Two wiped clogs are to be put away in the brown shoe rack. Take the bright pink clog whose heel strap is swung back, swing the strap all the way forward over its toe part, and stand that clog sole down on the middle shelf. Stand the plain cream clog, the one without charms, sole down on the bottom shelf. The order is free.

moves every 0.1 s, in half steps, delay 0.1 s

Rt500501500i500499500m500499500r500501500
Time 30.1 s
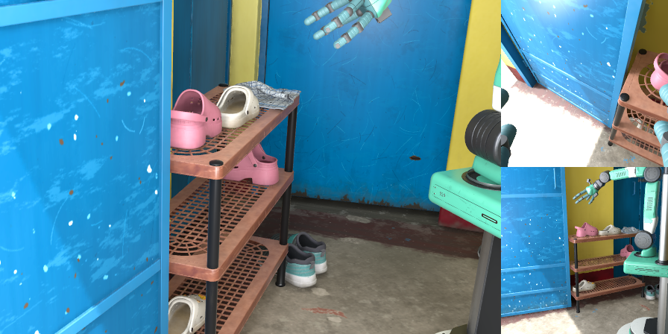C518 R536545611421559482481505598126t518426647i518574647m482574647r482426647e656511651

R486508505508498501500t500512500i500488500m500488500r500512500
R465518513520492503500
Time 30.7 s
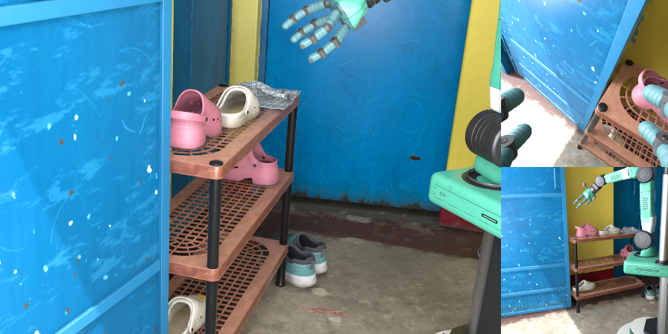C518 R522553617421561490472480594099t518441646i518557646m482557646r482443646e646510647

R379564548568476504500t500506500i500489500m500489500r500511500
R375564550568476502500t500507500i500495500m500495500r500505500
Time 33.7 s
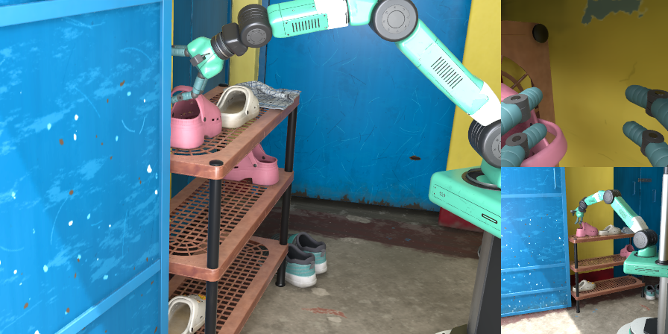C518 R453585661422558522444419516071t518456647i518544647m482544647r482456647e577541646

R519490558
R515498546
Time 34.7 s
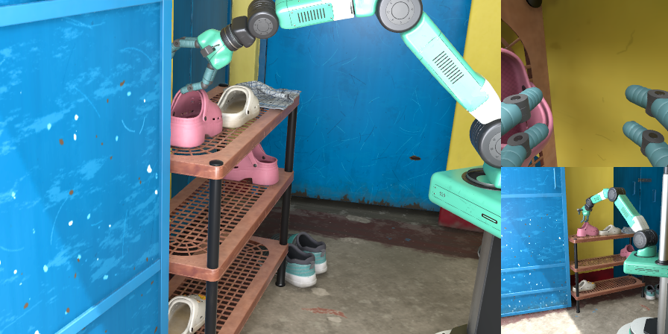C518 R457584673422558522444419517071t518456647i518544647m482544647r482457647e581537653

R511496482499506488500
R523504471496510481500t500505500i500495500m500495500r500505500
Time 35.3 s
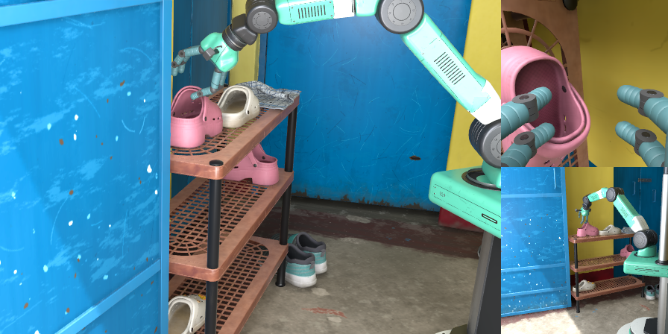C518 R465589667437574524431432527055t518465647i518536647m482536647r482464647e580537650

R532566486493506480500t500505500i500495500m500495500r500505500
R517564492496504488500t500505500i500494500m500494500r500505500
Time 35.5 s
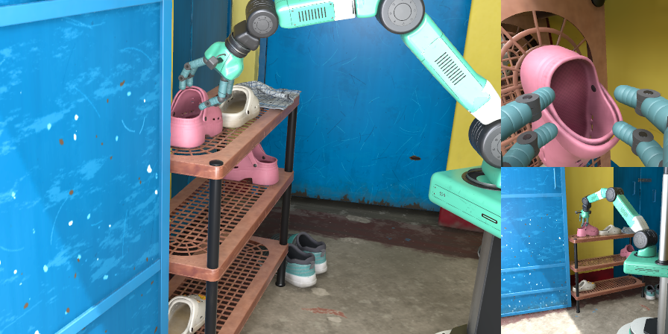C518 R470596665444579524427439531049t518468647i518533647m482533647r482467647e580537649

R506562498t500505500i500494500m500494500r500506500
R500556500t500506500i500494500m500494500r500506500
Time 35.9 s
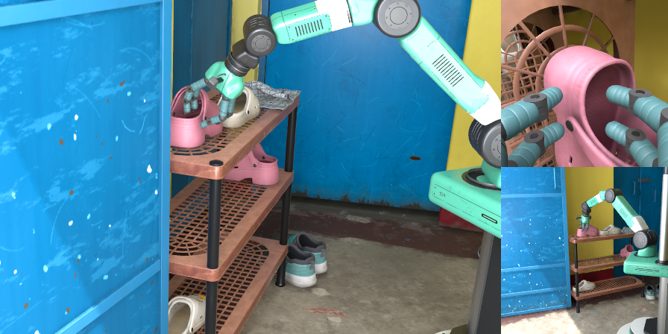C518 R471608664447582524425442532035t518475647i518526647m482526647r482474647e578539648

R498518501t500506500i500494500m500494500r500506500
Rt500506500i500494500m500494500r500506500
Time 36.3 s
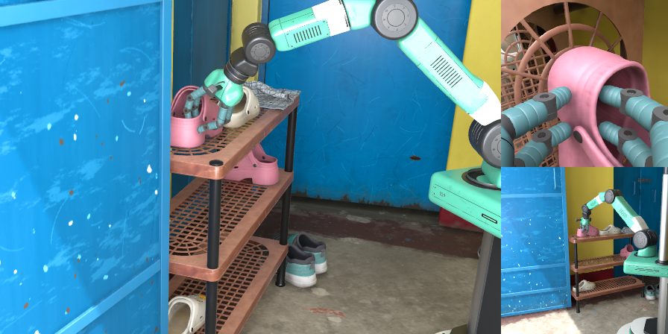C518 R471611664447582524425442532020t518483647i518519647m482519647r482481647e577540648

Rt500505500i500494500m500494500r500506500
Rt500506500i500494500m500494500r500506500
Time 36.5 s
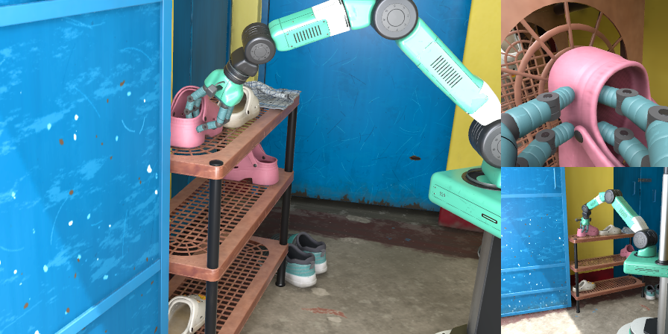C518 R471611664447582524425442532015t518485647i518516647m482516647r482484647e577540648

Rt500501499i500499499m500494499r500501499
Rt500503499i500494498r500505498
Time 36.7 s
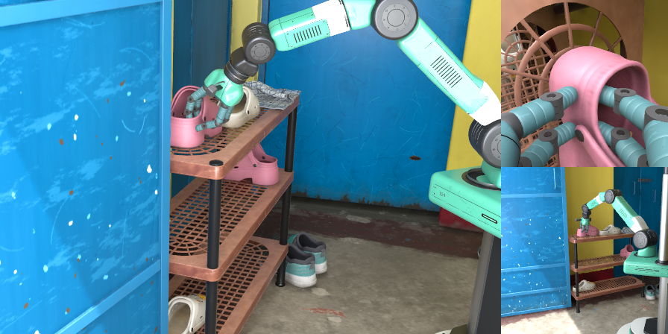C518 R471611664447582523425442532012t518487647i518515648m482514648r482485648e577540648

Rt500508497i500486495m500488495r500513495
Rt500513494i500480491m500482491r500520491
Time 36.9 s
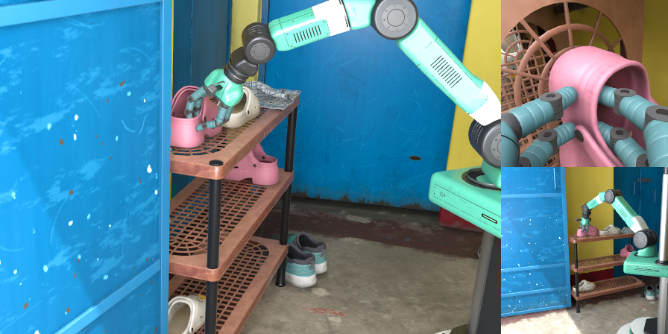C518 R471611664447582523425442532011t518487647i518515647m482513647r482485647e577540648

Rt500514494i500478490m500479490r500522490
Rt500512494i500478489m500479489
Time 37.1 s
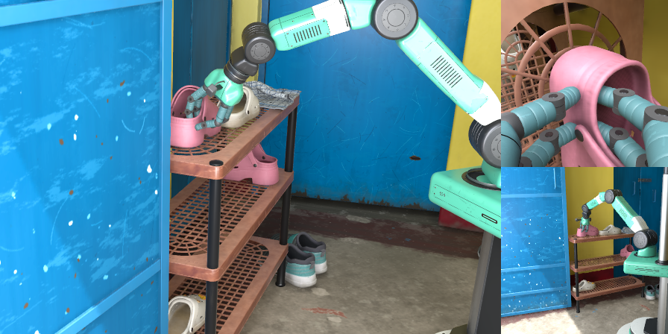C518 R471611664447582523425443532008t519490646i518514647m482512647r482487646e577540648

Ri500478490m500480490
hold
Rt500512495
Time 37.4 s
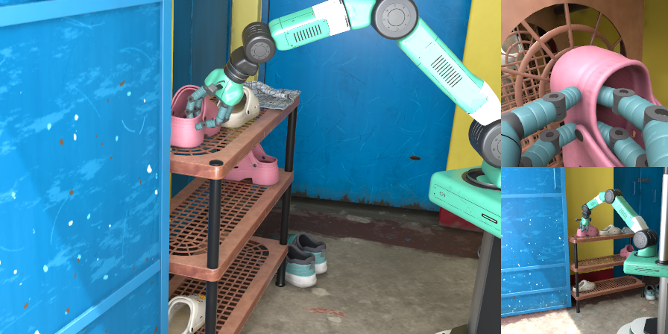C518 R471611664447582523425443533007t519490646i518514647m482512647r482487646e577540649

hold
hold
R498500501
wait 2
R500496500
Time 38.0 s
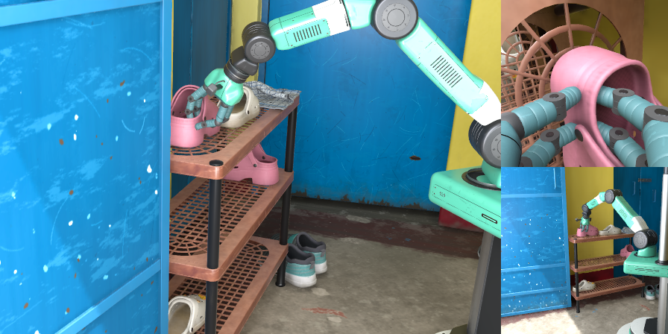C518 R471611664448582523425443533007t519490646i518513647m482512647r482488646e577540649

R509478498
R524460495500498500500
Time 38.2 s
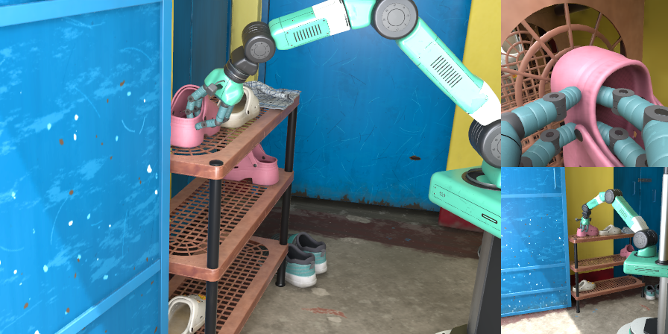C518 R471611664448582523425443533006t519490646i518513647m482512647r482488646e577540649

R563456491500494500500
R598468487500492500500
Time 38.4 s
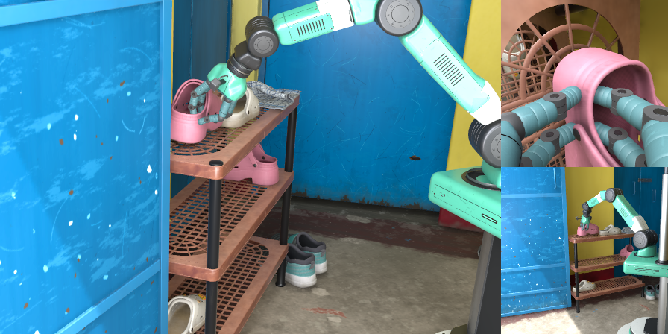C518 R474606664448582522424443532005t519491646i518512647m482511646r482488646e579538648

R625482487500490500500
R632490484500490500500
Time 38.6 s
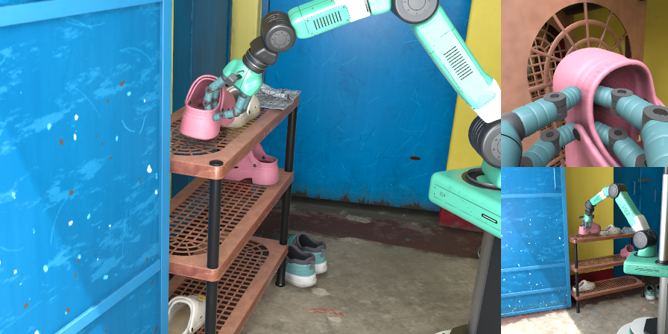C518 R485604662447582521424443530005t519491646i518512647m482511646r482488646e587531648

R635496484499488498500
R635498484499488498500
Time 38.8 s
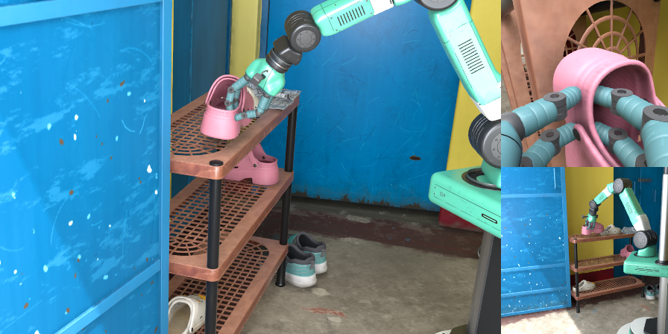C518 R498603660446582518423443527005t519491646i518512647m482511646r482488646e598523648

R636506489499488498500
R633518491499490498500i500481491m500482491
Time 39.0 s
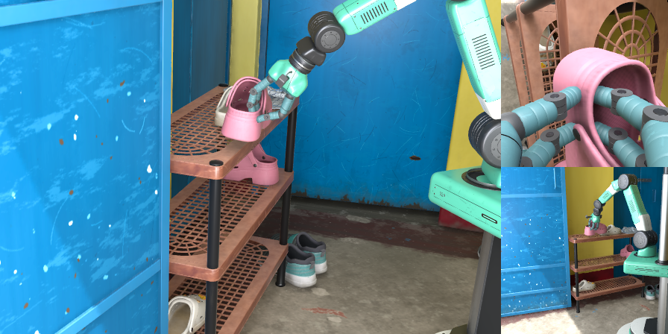C518 R511603659445582516421443524005t519491646i518512647m482511646r482488646e609518648

R618548502498490494500
R595578514498488491500
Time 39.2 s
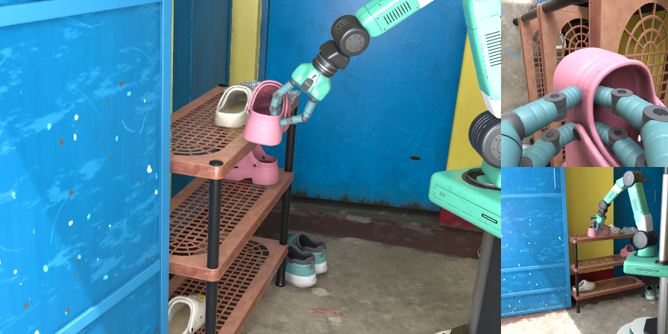C518 R523605658445582513421443522005t519491646i518512647m482511646r482488646e620514648

R563608525498488494500
R535622531497486502500
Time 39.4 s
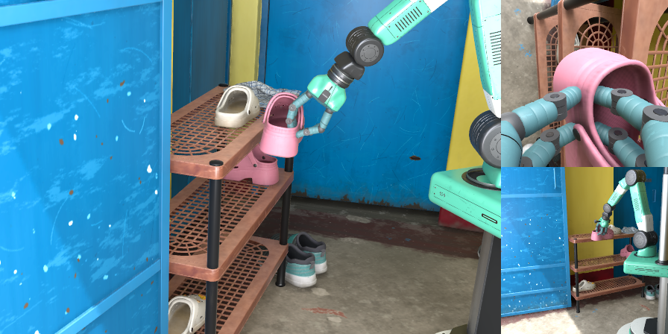C518 R532614659447584510418446519005t519491646i518512647m482511646r482488646e624513649

R521630534496488505500
R516628538500490503500
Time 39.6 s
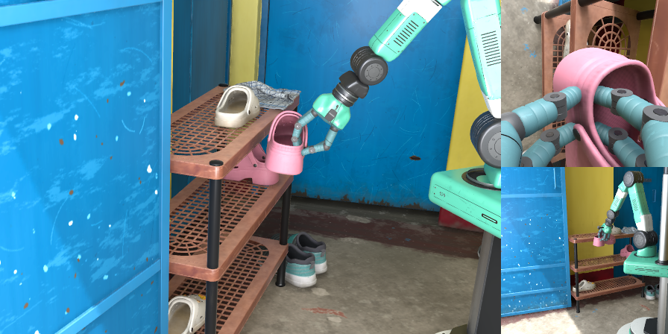C518 R535627662445583506418445516005t519491646i518512647m482511646r482488646e619515651

R515628541500492500500
R514626539500490500500
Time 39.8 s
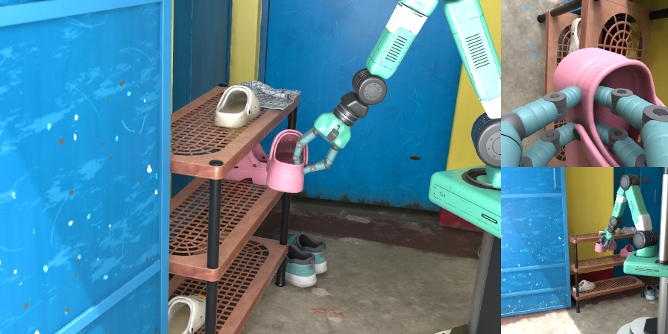C518 R537639666444583504418444513005t519491646i518512647m482511646r482488646e608519655

R515622536500490500500
R511612532500492500500
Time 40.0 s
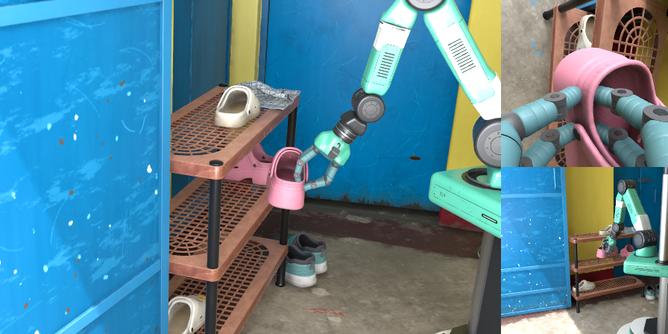C518 R538652669445583502417445511005t519491646i518512647m482511646r482488646e597525661

R509590526500494500500
R506564518500496500500
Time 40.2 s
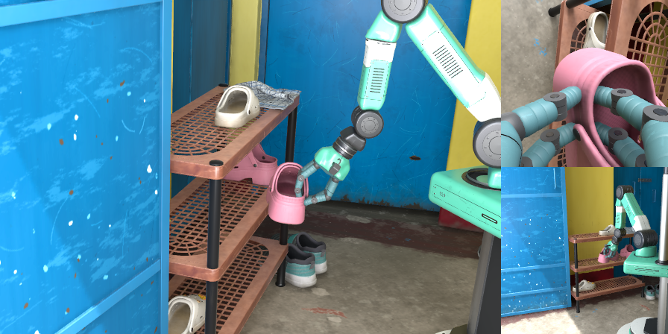C518 R539663672445583500417445509005t519491646i518512647m482511646r482488646e587534667

R504530509
hold
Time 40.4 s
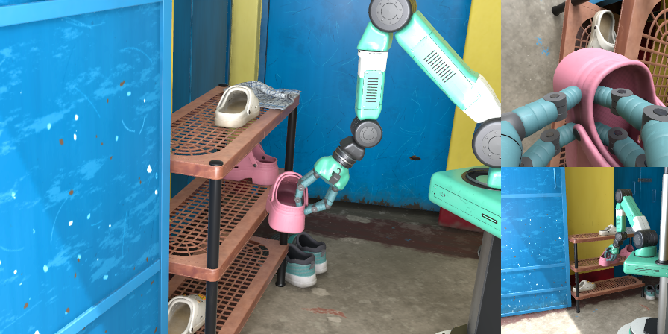C518 R540668674445583499417445508005t519491646i518512647m482511646r482488646e582540671

hold
R500498500
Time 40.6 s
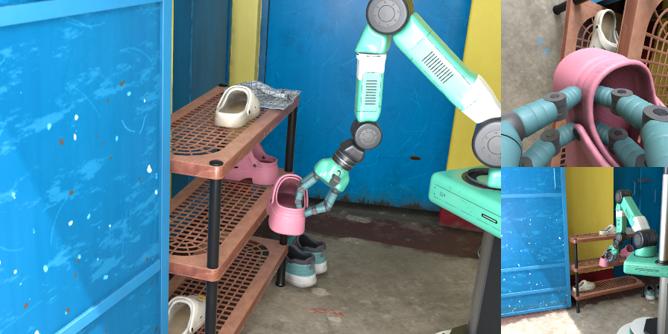C518 R540669674445583499417445508005t519491646i518512647m482511646r482488646e581541672

hold
R490500503
R470502510
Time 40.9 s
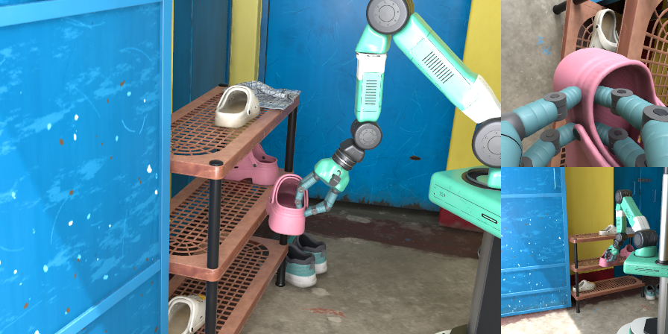C518 R540669674445583500417445508005t519491646i518512647m482511646r482488646e581541672

R445504516501500502500
R424506522
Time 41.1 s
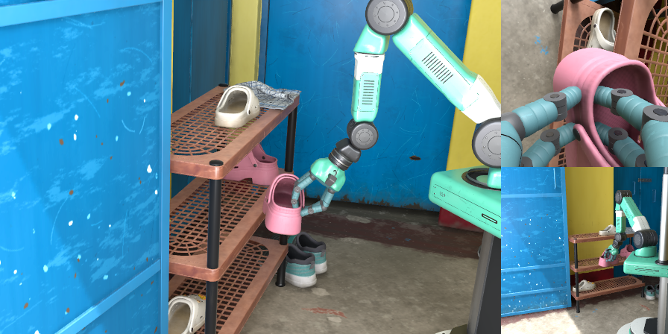C518 R536669675445583500417445508005t519491646i518512647m482511646r482488646e580542672

R412508526501502502500
R407508526
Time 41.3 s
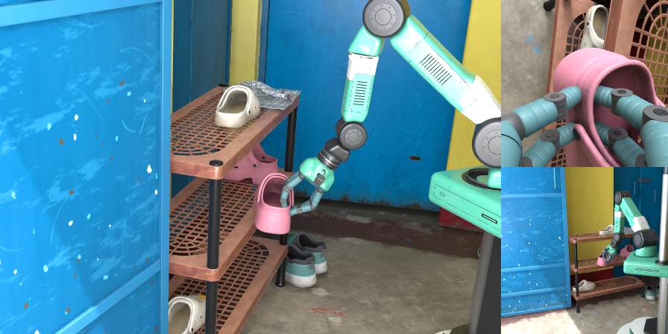C518 R528670678445583500417445508005t519491646i518512647m482511646r482488646e579543672

R407508526
R406506528501502502500
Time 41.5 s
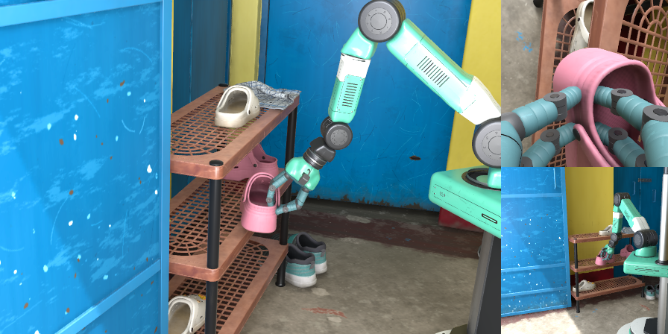C518 R520671680445583500417445508005t519491646i518512647m482511646r482488646e576546673

R407508529t499512494m500483492
R407506526
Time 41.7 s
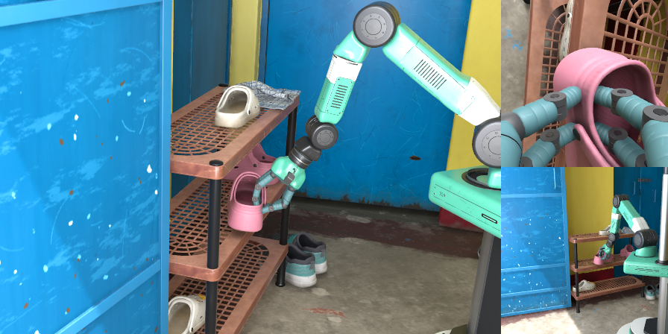C518 R510672683444583501417445509005t519491646i518512647m482511646r482488646e574549673

R422512523
R445520516500502503500
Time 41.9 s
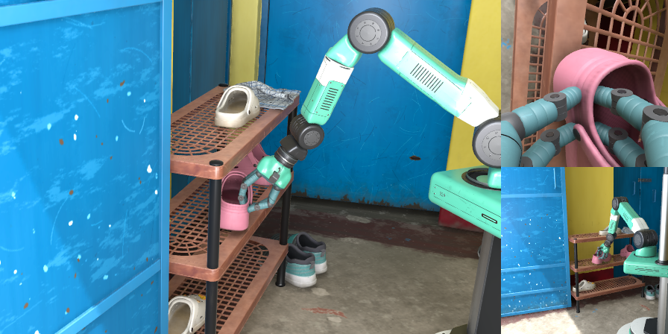C518 R502673686444583501417445509005t519491645i518512647m482511646r482488646e571553674

R470522510
R486512505
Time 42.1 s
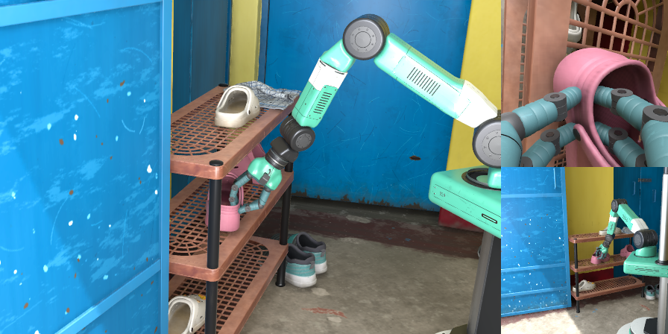C518 R497675687444583501418444510005t519491645i518512647m482511646r482488646e569557674

hold
hold
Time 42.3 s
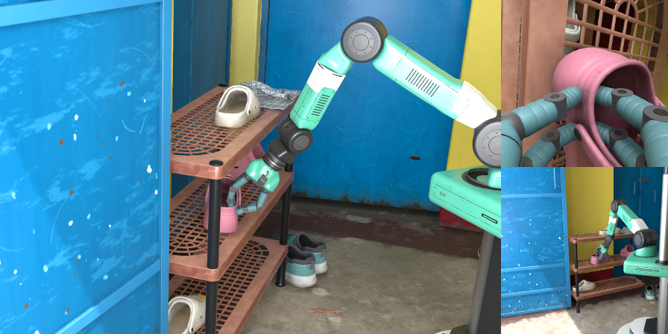C518 R496676687444583501418444510005t519491645i518512647m482512647r482488646e568559675

hold
R497500502500500500500t500506498i500490496m500491496r500510496
R498498501t500501500i500499500m500499500r500501500
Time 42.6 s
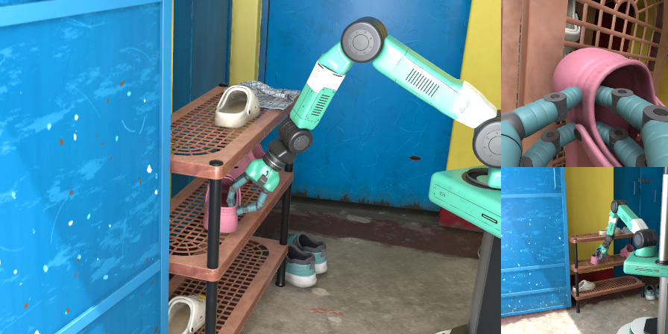C518 R496676687444583501418444510005t519491645i518512647m482512647r482488646e568559675

Rt500498500i500502500m500502500r500498500
Rt500495500i500504500m500504500r500496500
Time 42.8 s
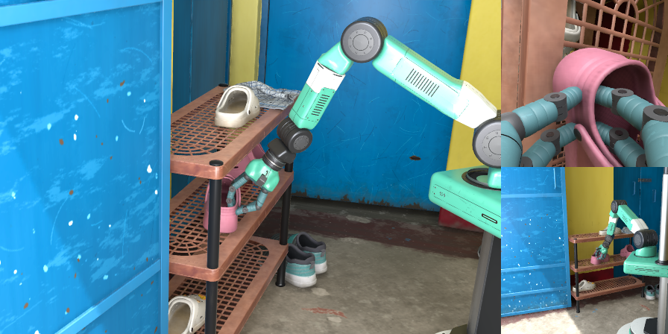C518 R496676687444583501417445510006t519491645i518513647m482512647r482488646e568559675

R498498501t500488500i500510499m500511499r500489500
R500496500501500502500t500474500i500521499m500523499r500477500
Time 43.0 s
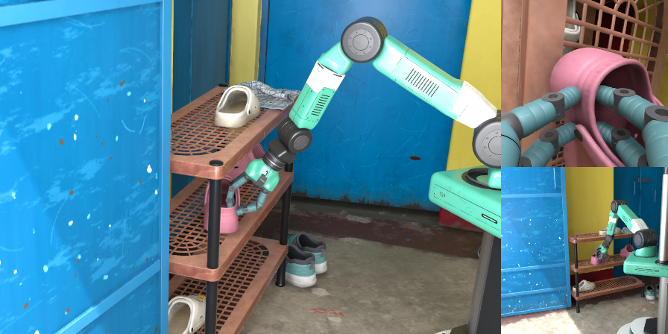C518 R496676687444583501417444510010t519489645i518515647m482515647r482486646e568559675

R503482498503500508500t500480500i500517499m500520499r500482500
R510466493505500514500t500489501i500511500m500511500r500489500
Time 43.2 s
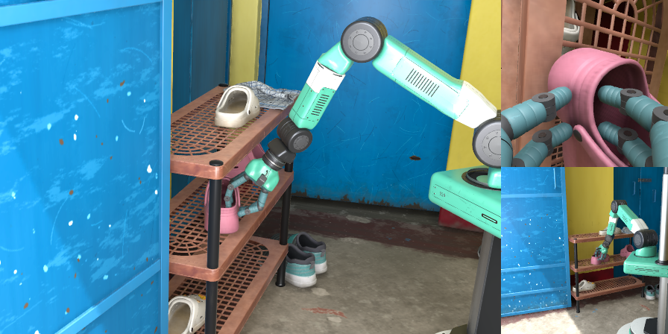C518 R496676688444583501418444510030t519477646i518523647m482524647r482477647e568559675

R524458485506500518500r500497500
R540458480505500516500m500499500
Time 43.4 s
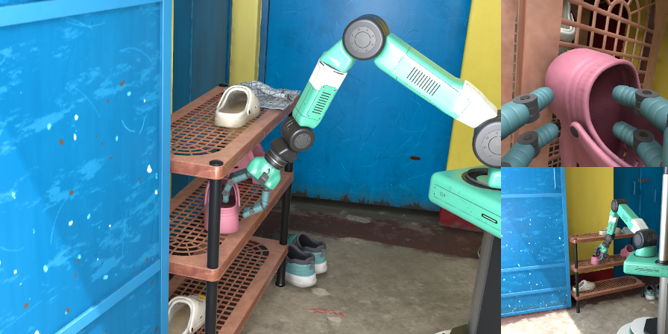C518 R496673687440580502420441509051t519466646i518533646m482535646r482466646e569556674

R564458475m500499500
R581454475501500502500
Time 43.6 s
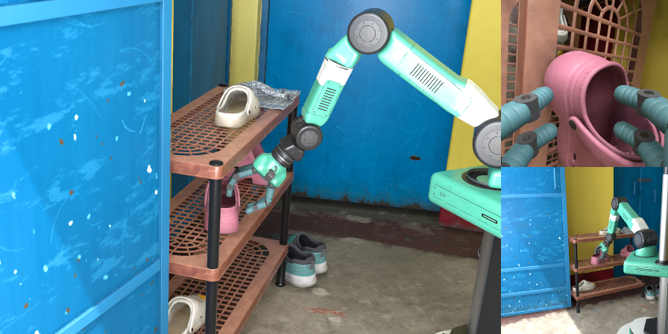C518 R500668685436577504424436508052t519466647i518534647m482535647r482466647e571552672

R589454472499500496500
R585458474498500494500
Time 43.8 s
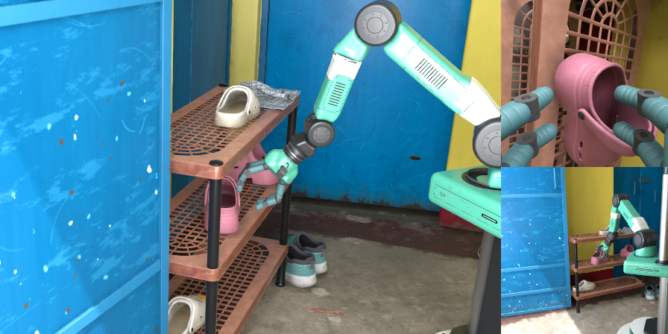C518 R507664682435576504425435507052t519466647i518534647m482534646r482466647e575546671

R567468480
R549478486499500496500
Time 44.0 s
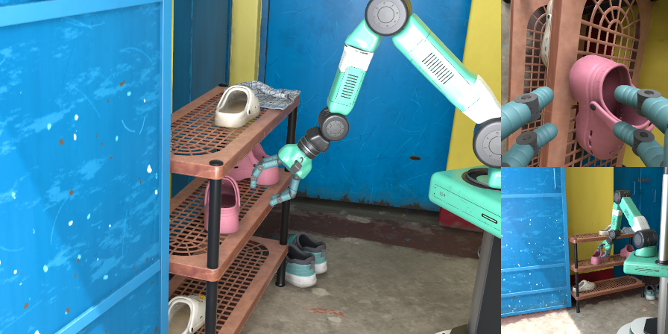C518 R516660680436577504423436508052t519466647i518534647m482534646r482466647e580540669

R524490492
R509496496
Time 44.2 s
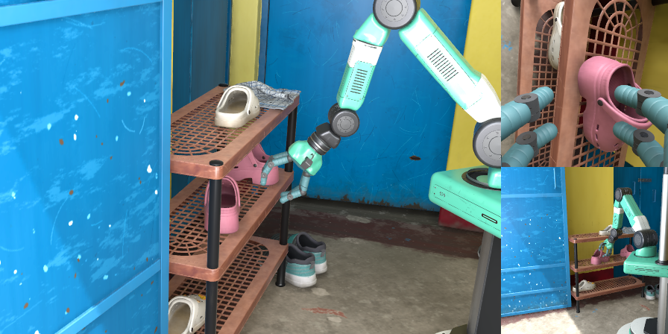C518 R521657678437578504423437508052t519466647i518534647m482534646r482466647e584537668

hold
hold
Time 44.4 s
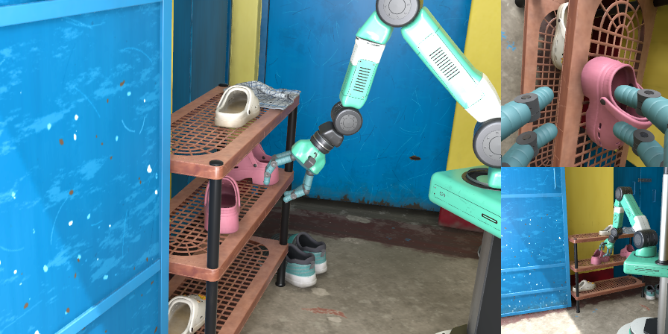C518 R522657678438578504422437508052t519466647i518534647m482534646r482466647e585536668

R512478506502504499500
R525452514502508496500
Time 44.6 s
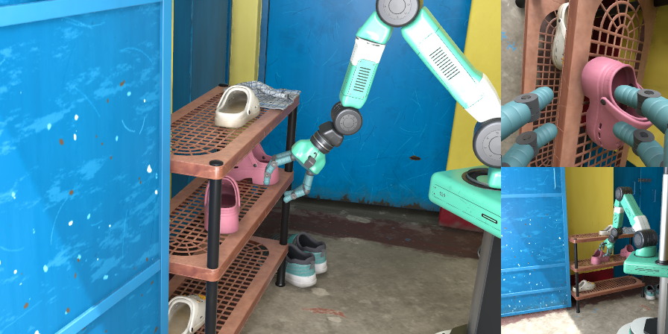C518 R522657678438578504422438508052t519466647i518534647m482534646r482466647e585536668

R542416526504514495500
R549394533506520495500
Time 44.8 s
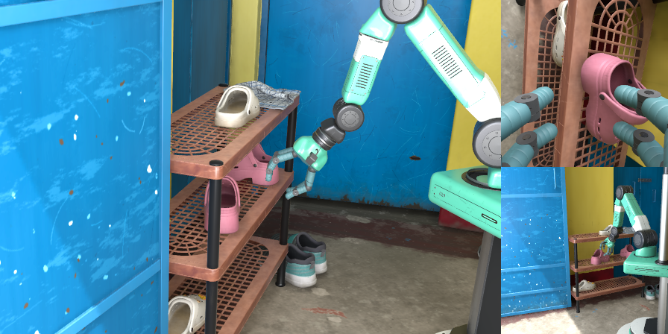C518 R524653679438579506422438509052t519466647i518534647m482534646r482466647e588533667

R550376537508522504500
R543376535510520510500
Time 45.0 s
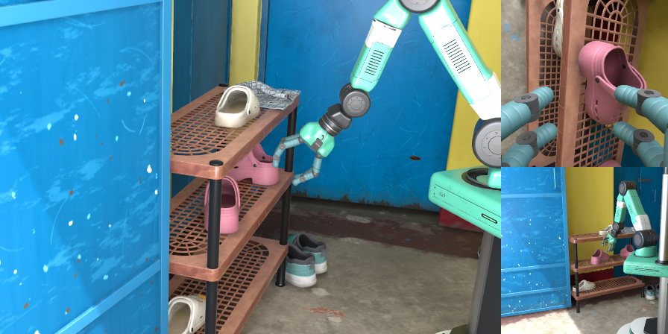C518 R529643682440579511422439513052t519466647i518534647m482534646r482466647e599525664

R527404530506514505500
R513438520502508496500
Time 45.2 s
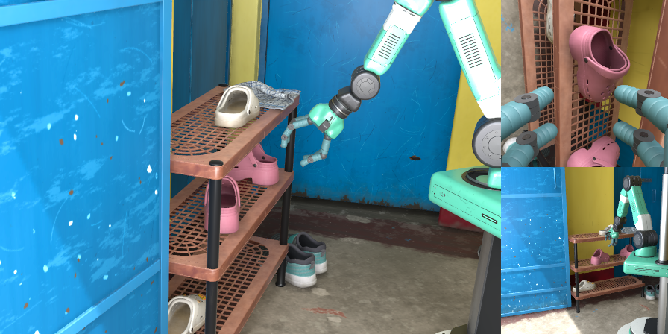C518 R534630686439577517425436517052t519466647i518534647m482534646r482466647e611518661

R502462516500506490500
R505464516500506490500
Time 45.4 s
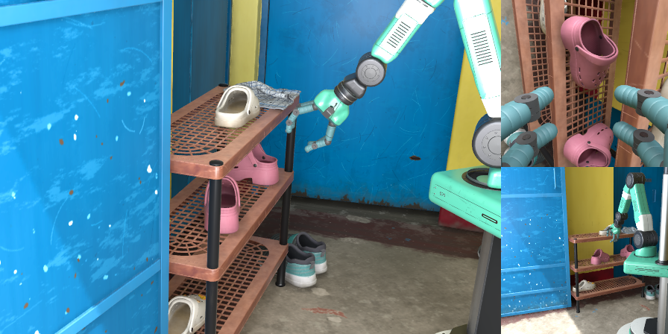C518 R535624688440577520425437518052t519466647i518534647m482534646r482466647e617516659

R504462512499504488500
R504462512497504490500
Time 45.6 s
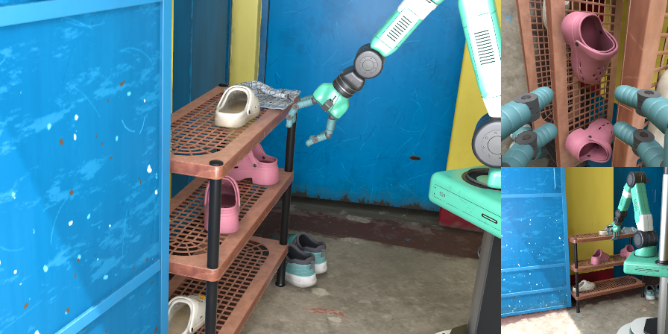C518 R536620689443579521423439520052t519466647i518534647m482534646r482466647e620515658

R503464510497504490500
R497452520498504491500
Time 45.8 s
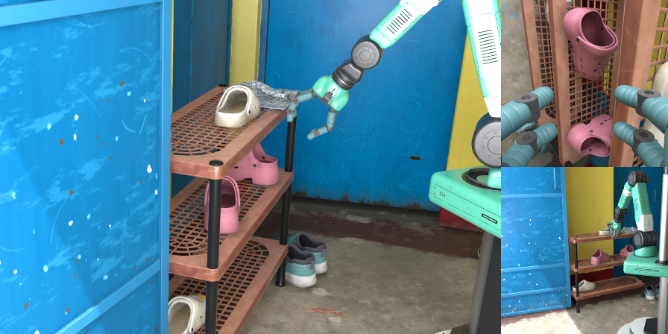C518 R536617690446582521421442521052t519466647i518534647m482534646r482466647e622514657

R485420536496506495500
R459402553494508499500
